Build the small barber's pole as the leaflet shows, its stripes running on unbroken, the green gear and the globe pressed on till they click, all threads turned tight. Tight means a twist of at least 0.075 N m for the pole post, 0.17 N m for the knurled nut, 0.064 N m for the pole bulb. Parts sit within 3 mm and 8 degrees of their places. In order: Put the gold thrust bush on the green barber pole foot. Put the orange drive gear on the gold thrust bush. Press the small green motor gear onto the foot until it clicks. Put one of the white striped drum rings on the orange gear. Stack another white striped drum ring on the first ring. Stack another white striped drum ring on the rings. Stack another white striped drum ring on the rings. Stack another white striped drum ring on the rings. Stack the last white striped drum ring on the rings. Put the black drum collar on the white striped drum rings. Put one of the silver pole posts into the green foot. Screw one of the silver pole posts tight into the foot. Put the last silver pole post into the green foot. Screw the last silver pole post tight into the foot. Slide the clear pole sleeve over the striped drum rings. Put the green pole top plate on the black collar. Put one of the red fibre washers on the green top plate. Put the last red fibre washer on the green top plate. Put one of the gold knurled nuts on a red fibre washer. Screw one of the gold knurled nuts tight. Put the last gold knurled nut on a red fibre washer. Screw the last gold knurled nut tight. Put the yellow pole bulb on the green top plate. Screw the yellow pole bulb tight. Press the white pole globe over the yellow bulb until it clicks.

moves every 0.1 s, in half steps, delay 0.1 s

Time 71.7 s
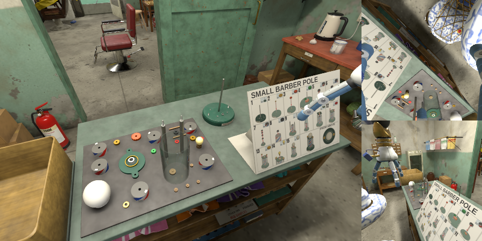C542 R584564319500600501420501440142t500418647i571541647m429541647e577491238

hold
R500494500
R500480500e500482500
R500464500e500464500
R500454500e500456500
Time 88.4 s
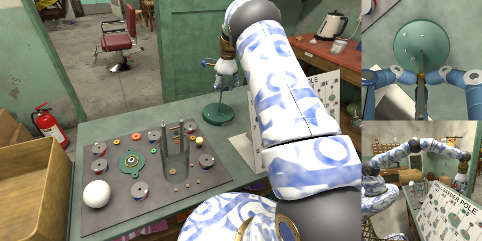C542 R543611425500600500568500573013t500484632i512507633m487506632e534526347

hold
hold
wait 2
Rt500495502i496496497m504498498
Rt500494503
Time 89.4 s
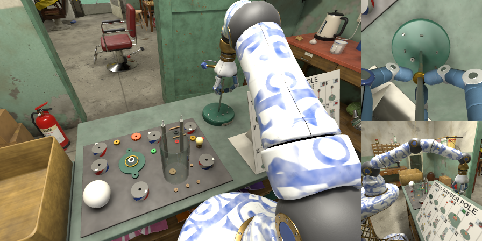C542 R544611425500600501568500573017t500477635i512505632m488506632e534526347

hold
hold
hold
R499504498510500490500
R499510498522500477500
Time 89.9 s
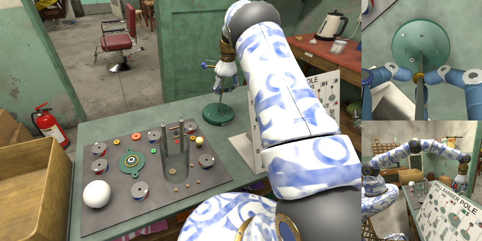C542 R544612426502600503569496573016t500477635i512505631m489506632e533524346

R498514496530500468500
R500518496538500461500
R500524496540500460500
R498530496538500461500t500501500
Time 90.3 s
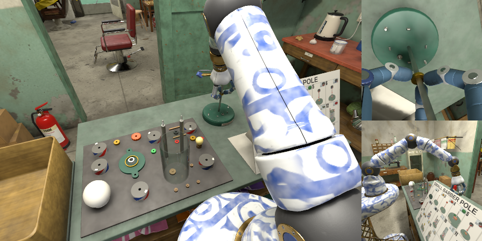C542 R544616426527592529563461567015t500477635i512505631m490505631e516517338

R499544498525498475500t500502500
R500556500
R502564499
R502562499t500501499
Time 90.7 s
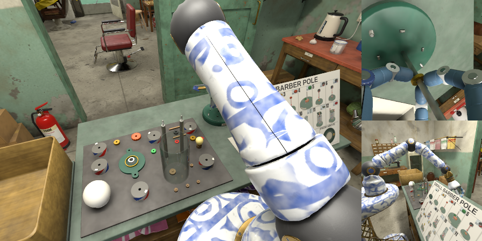C542 R544625426536585539558447562013t500478635i511505631m491505631e507523337

R502546499t500500499
R501528497t500499499
R499514498
hold
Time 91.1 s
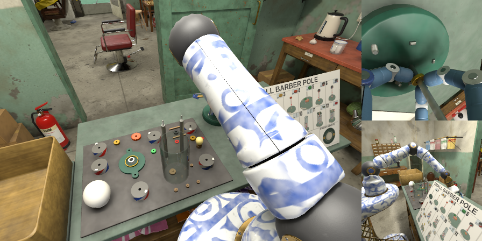C542 R544634426536585539558447562014t500477634i511506631m491505631e505530340

Rt500500501
hold
hold
Rt500500499i499499500
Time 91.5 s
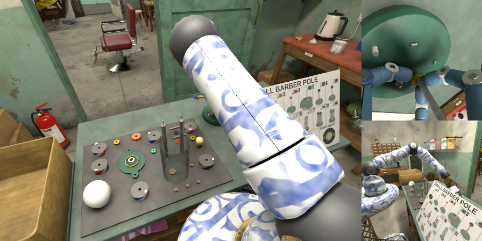C542 R544634426536585539558447562014t500477635i511506631m491505631e505530340

R500496500i501500500m499500500
Rt500498499i501501500m499501500
Rt500497500i502501500m498501500
Rt500496500i503502500m497502500
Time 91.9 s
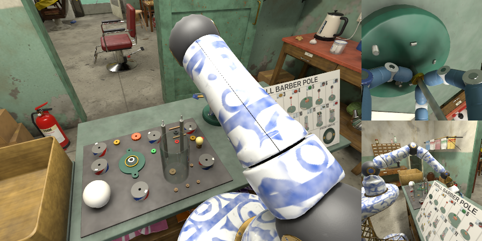C542 R544634426536585539558447562016t500476634i512506631m490505631e506530340

Rt500495500i508505501m492505501
R500490500t500492499i512507501m486508501
R498476496t500491502i513508501m485509502
R487448484t500495501i510506501
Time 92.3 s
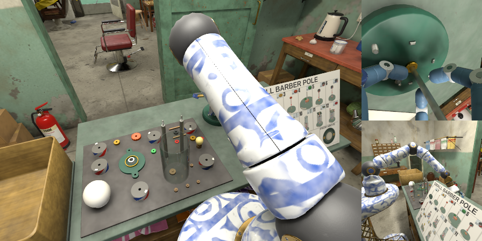C542 R544631426536585539558447562039t500468634i522512632m479512632e506528339

R475424475498502501500t500500499i506504501m493504501
R471416475496506502500
R467428481494512506500t500502499
R440462477491518509500
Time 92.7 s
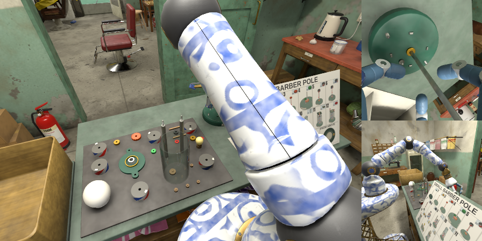C542 R538615421535586536562450561048t500467633i528516633m472516633e503517332

R406496469489522513500
R388514465489522513500
R387520463489522513500
R387522463490522515500
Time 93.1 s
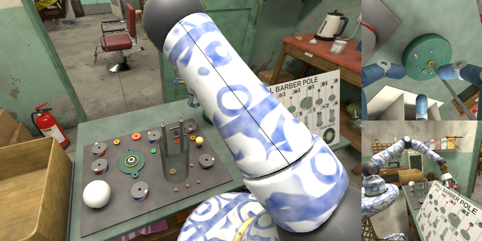C542 R516617413532592523575461553048t500468633i528516633m472516633e495519327

R387522463491522516500
R385522464491524516500
R384522462491524516500
R386524461492522518500
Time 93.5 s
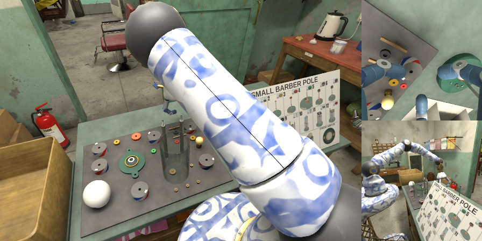C542 R491621404524596512587473541048t500468633i528516633m472516633e488524325

R389522462494522519500
R387520463494522519500
R387522463494522519500
R390524464496522518500
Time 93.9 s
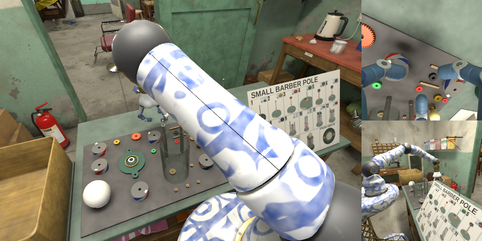C542 R466626395513599504595487527048t500468633i528516633m472516633e483529323

R397528464498522517500
R420542473498518517500
R450554483499514514500
R478548493498510510500
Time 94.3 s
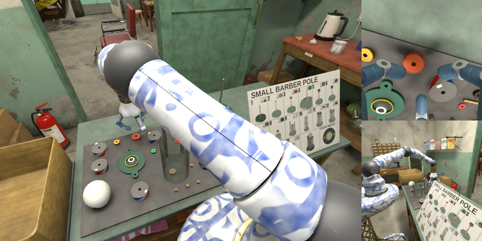C542 R449635388502600501599498513048t500468633i528516633m472516633e479536322

R495530498
R501514502501502502500
hold
hold
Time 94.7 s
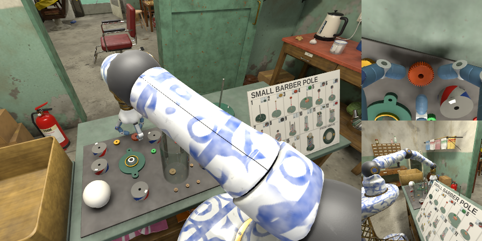C542 R448639388500600500599500510048t500468633i528516633m472516633e479539323

hold
R503508496
R502518495
R500524496
R501522497
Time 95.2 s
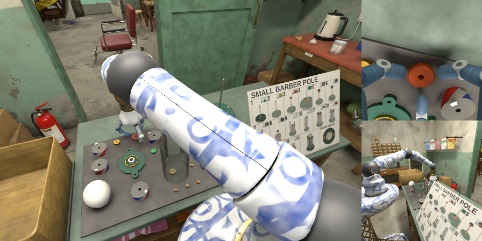C542 R448642387500600501599500510048t500468633i528516633m472516633e479540323

hold
R500502500
hold
hold
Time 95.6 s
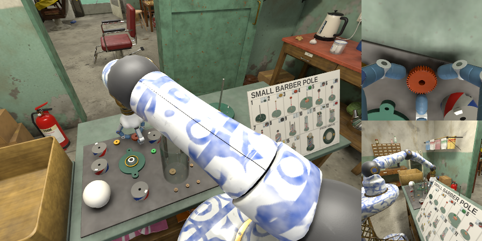C542 R448644387500600500599500510048t500468633i528516633m472516633e479541323

R500500500t500502499i498499499m503499500
Rt500505499i496498499m505498500
R500502500t500504499
Ri496498500m505497500
Rt500502500i496498500m504497500
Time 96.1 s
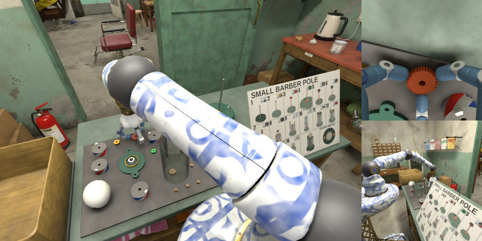C542 R448645387500600501599500510040t500472632i524514632m477514633e479541323

Rt500505500i496498500
Rt500502500i499499500m501499499
Rt500503498i497498497m504498497
Rt500505497i494496496m507496495
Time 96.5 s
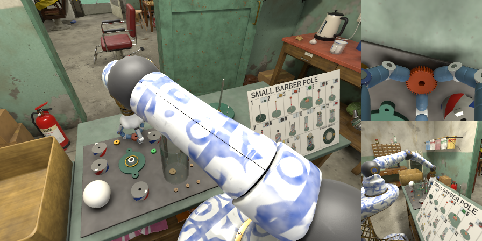C542 R448645387500600501599500510035t500474633i522513633m478512633e479541323

hold
hold
Rm506497497
R500496500
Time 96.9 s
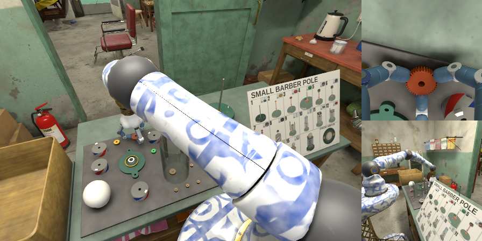C542 R448645387500600501599500510034t500474632i522513631m479512631e479541323

R503478501500496500500
R505454502500494500500
R523426508500488500500
R545408517498484501500e524434494
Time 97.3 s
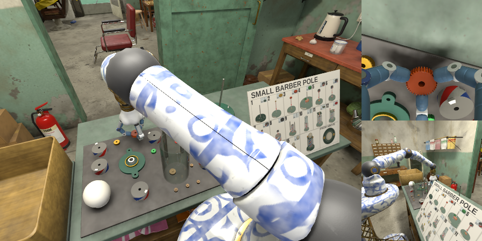C542 R450635388500600501599500516034t500475632i522513631m479512631e480534322

R572416525498482501500
R592432532499480498500
R606442537499480498500
R608448537499480498500
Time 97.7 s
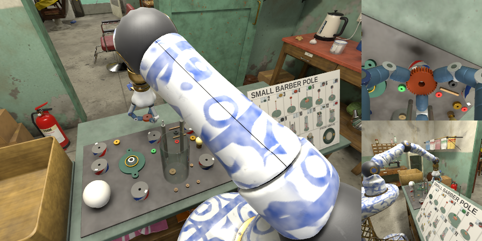C542 R468619395499600501595500530034t500475632i522513631m479512631e490521324

R607450538500482500500
R607450538500482500500
R608450537499482498500
R608450537499482498500
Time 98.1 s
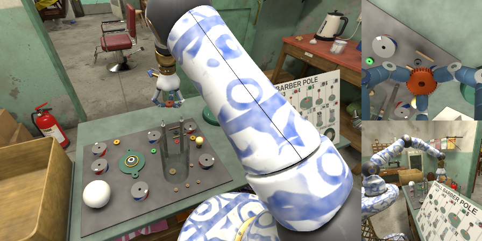C542 R492609404499600501590500543034t500475632i522513631m479512631e502514329

R607452538499480498500
R605452539500480500500i494497497m505497498
R607450538500482500500
R607450538498482501500
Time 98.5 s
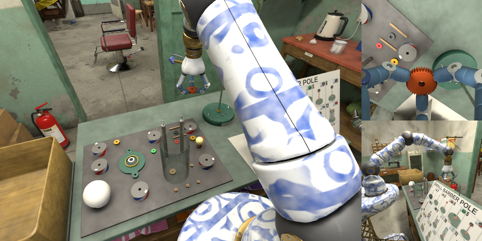C542 R515598412499600501583500555034t500475632i522513631m479512632e515511334

R608450540499480498500
R608452540499480498500
R606458537500482500500
R598470536500482500500
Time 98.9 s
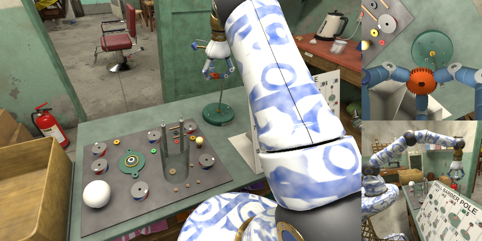C542 R538588421499600500574500567034t500475632i522513631m479512632e529515341

R565498524500484500500
R529524512500490500500
R508522502502494499500
R503512501
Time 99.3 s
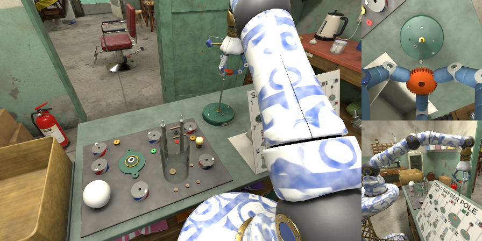C542 R547590425499600500568500573034t500475632i522513631m479512632e535520344

hold
hold
hold
hold
R491508500498500501500
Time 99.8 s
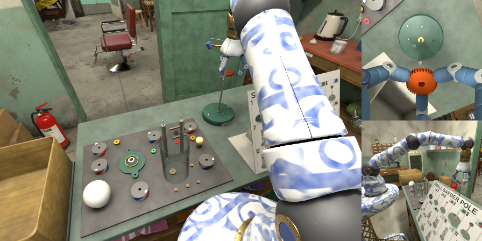C542 R547590425500600500568500573034t500475632i522513631m479512632e535520344

R482516500
R480522501
R485524501
R493522499499500503500
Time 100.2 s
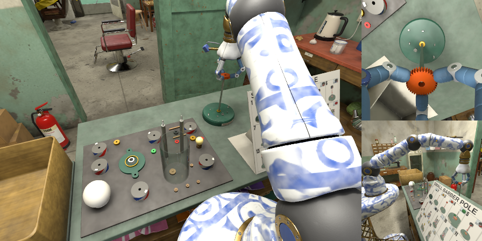C542 R543594425499600500568501573034t500475632i522513631m479512632e533522345

R497514499
R500506500500500500500
R500502500
hold
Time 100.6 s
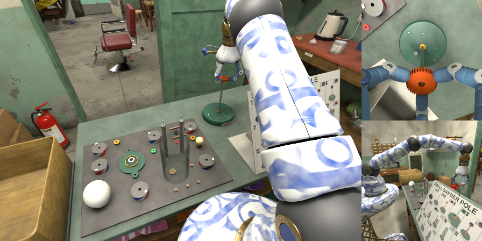C542 R543597425499600499568502573034t500475632i522513631m479512632e533523345

hold
R500516500
R500536500
R500552500
R500556500
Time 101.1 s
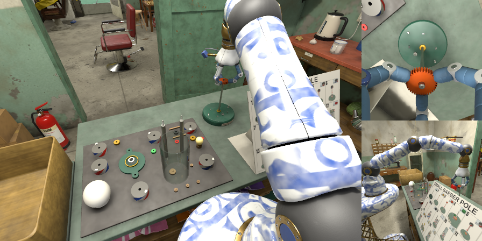C542 R543602425499600499568502573034t500475632i522513631m479512632e533525346

R499546498
R500532500
R500516500
hold
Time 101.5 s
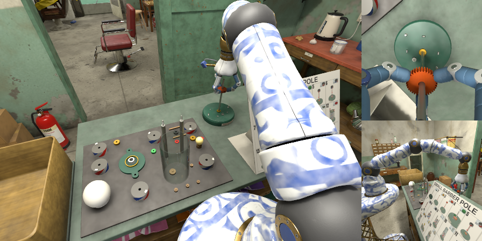C542 R543611425499600499568502573034t500475632i522513631m479512632e533527348

hold
hold
Rt500494502i496498498m505498498
hold
hold
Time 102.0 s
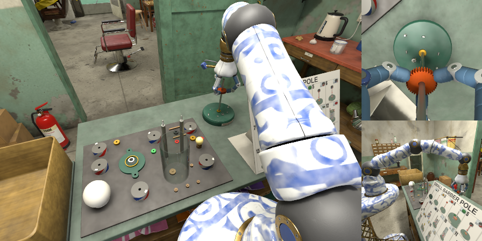C542 R543611425499600499568502573035t500472633i522513631m479512632e533527348

Rt500497501
Rt500500501
Rt500501500m504499499
hold
hold
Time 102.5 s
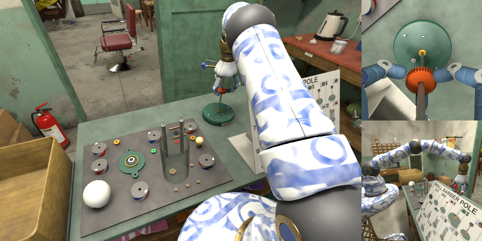C542 R543611425498600499568502573037t500469634i522513631m479512632e533527348

hold
R499504498510500490500e468480487
R499510498523500479500
R501514497531500470500
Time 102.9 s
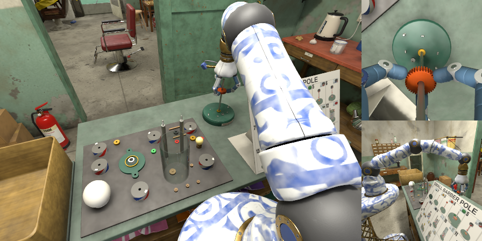C542 R543612425503600504568495573036t500470634i521513631m480512632e527523345

R501518497537500462500
R501524497542500460500
R501528497540500460500
R501540497528500472500
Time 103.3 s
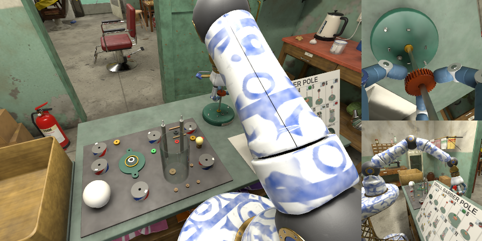C542 R544617426527591531562459567036t500470634i522513631m480512632e509520337

R499554498513500486500
R500560500
R502558499
R501544497
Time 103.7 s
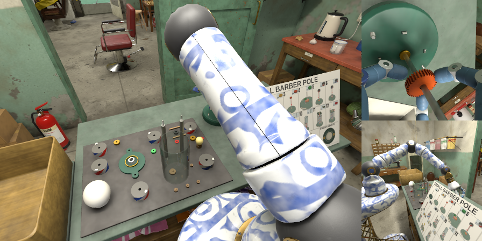C542 R544628426536585538558448562036t500470634i522513631m480512632e503529338

R501528497
R500514500
R500504500
hold
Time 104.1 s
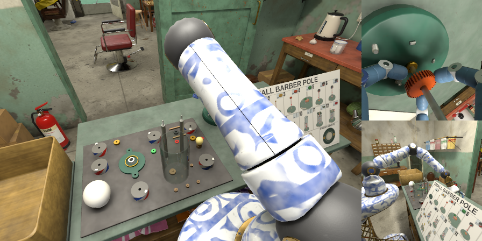C542 R544633426536585539558447562036t500470634i522513631m481512632e503531339

hold
Ri497498499m502499499
R500498500i499499500m501500500
Rt500499500i500501500m499500500
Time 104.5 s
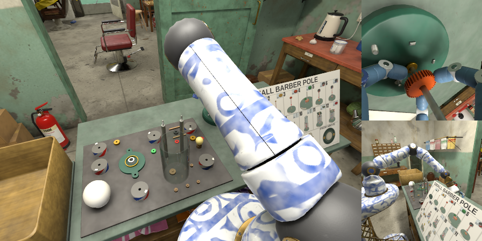C542 R544633426536585539558447562036t500470634i522513632m480512632e503531339

Rt500498500i501501500m499501500
R502498499500500500500t500497500i502501500m498501500
R502496499t500497500i502501500m498502500
R500490500t500496502i505503502m494504500
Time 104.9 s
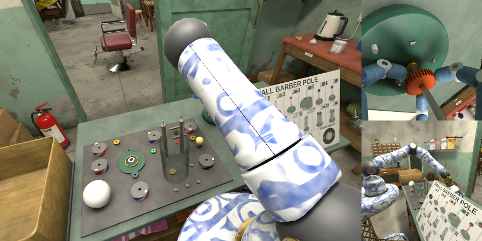C542 R544633426536585539558447562041t500467634i524514632m478513632e503531339

R497478499m493504502
R489452488t500499500i504502502
R479434477t500502499
R478442476
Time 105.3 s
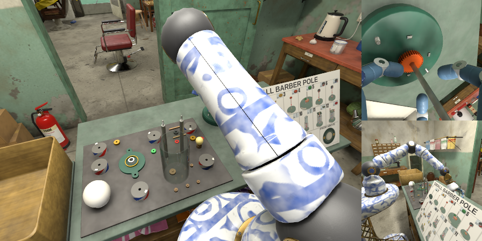C542 R542624423536585539558447562051t500465635i528517634m472517634e501524335

R484462483m499500500
R492482493t500501500
hold
hold
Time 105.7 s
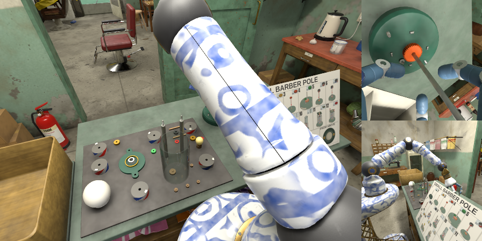C542 R540619421536585539558447562050t500466635i528517634m471517634e500520332

hold
R499478498t500503498i498498498m502498498
R493454495500498500500t500509498i493496498m507496498
R470432478498494501500t500501500i499499500m501499500
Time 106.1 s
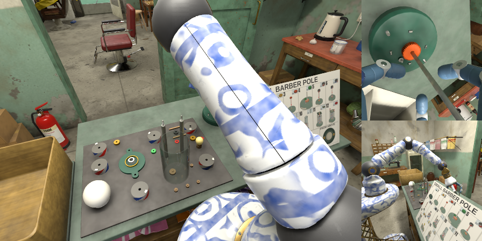C542 R539614421535585539558447562045t500469633i526515633m473515633e500517330

R444420459495490503500t500502498i497498498m504498498
R423436441493486504500t500500499i497498500m503498500
R410458433490484503500t500507500i495497500m505497500
R400470427490484503500t500502500
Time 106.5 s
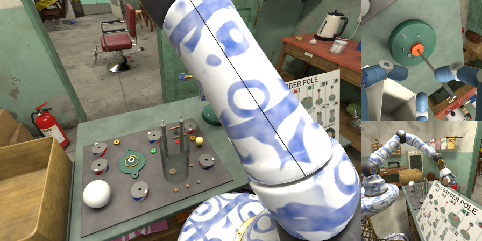C542 R524601409530587539552451570037t500473632i522513632m477513633e497504315

R397472426490484503500i499500500m501500500
R399472425489482501500t500502499i497498498m503498498
R400472427488482502500t500501500i499500500m501499500
R398474428488482502500i498499499m502499499
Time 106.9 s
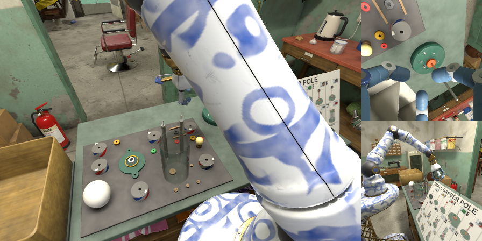C542 R502595393523590536543457580030t500475632i519511632m480511632e494497300

R398480428489480501500t500502499i496498498m504498498
R401498428488478502500t500501500i500499500m501500500
R408516434487478500500t500503499i497498499m503498499
R419544441487476500500t500501501i502501502m498501502
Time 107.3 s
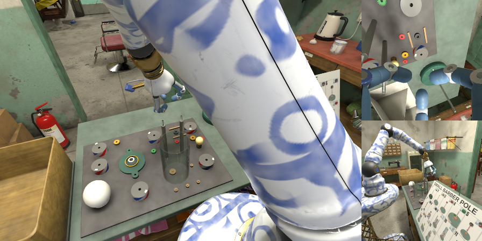C542 R481594377518593532529464589027t500477632i518510631m482510631e492494290

R433568452487476500500m498501501
R454586468487478500500
R471596479488480499500
R485602490490482498500
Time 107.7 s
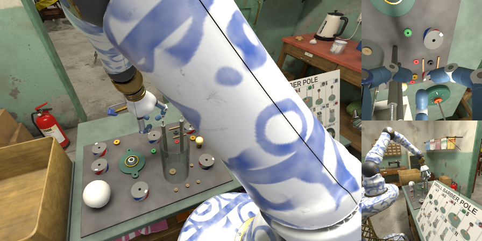C542 R470611368514596526514472595029t500477633i519511633m481511632e486501294

R495600496491484500500
R500598500493486499500
R500588500494486501500
R500568500496490500500
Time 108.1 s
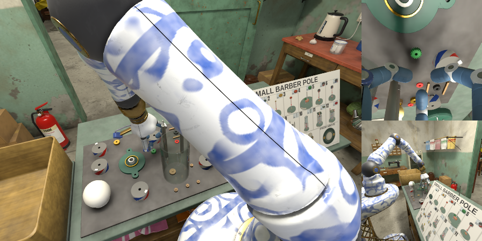C542 R469633368513597522503478597029t500477633i519511633m480511632e481511303

R502542499497494499500
R500518500
hold
R500500500
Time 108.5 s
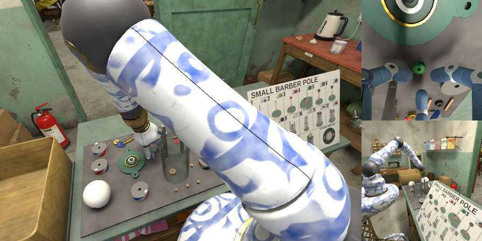C542 R469639368513597521500479598029t500477633i519511633m480511632e480515306

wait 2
R499502498
R499506498
R498510496
R499510498
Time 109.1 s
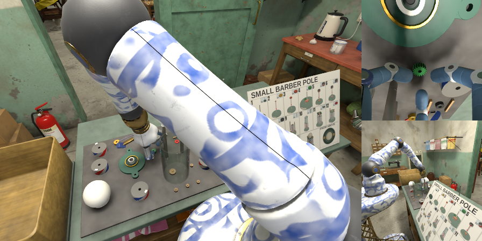C542 R469640367512597521500479598029t500477633i519511633m480511632e479516306

R499508498
R500508500
R500510500
R500510500
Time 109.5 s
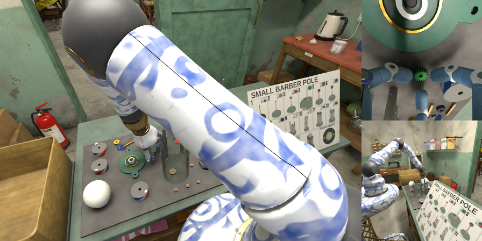C542 R469642367512597521500479598029t500477633i519511633m480511632e479517307

R500510500
R500510500
R500510500
R500508500
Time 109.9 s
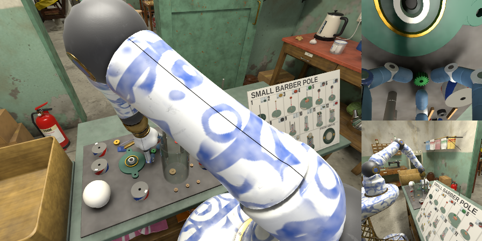C542 R469644367513597521500479598028t500478632i519511633m480511632e478519307

R500498500t500499501
hold
hold
hold
hold
